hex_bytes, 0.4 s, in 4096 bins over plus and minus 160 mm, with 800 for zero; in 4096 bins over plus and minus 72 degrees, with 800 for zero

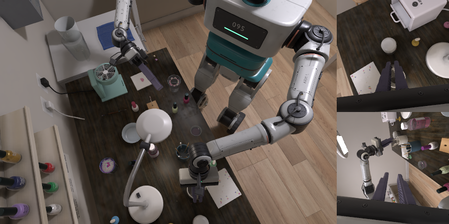R -68 732 435, 61 29 -74, 10 90 43, 26. L 78 872 21, 3 89 -45, -100 0 -6, 10. Base. Camera 994, -4 91 40, 100 4 0

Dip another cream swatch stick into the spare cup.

800800800800800800CC395D80E4B87FA7D07DFF12800800800
